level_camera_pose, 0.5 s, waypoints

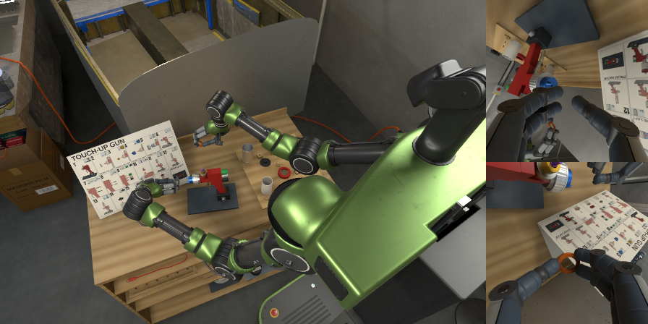R -177 926 814, -64 77 0, -74 -62 -26, 17, tips 0 -17 144, 12 17 146, -12 17 146. L -282 991 668, 54 54 65, -84 25 49, 11, tips 0 15 146, 12 -13 146, -12 -13 147. Base. Camera 2066, -1 79 61, 100 1 0
R456731453436577500426438474017t500500500i500500500m500500500 L429748417554554565416525549011t500500500i500500500m500500500 B500500500

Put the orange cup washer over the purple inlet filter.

R454728437461591487445466424003t500514495i500488496m500487495 Li500499500
